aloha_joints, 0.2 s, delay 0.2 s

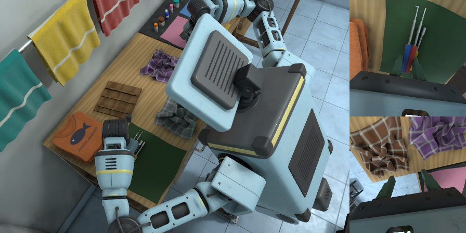R joints 142 54 -82 110 106 -105 -31, 480 -269 910, -1 0 -100, 100 0 -1, 70. L joints 135 61 -83 116 99 -100 -29, 473 294 854, 1 -1 -100, -100 -8 -1, 25. Torso joints 234. Base. Camera 113 502 1811, 26 -40 -88, -86 -51 -2
[2.362, 1.064, -1.451, 2.026, 1.735, -1.747, -0.514, 0.23, 2.474, 0.951, -1.430, 1.927, 1.843, -1.841, -0.547, 0.64, 0.234, 0.000, 0.000, 0.000]

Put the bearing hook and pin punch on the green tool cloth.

[2.344, 1.144, -1.444, 2.081, 1.728, -1.743, -0.575, 0.18, 2.474, 0.951, -1.431, 1.927, 1.843, -1.841, -0.547, 0.64, 0.234, 0.000, 0.000, 0.000]
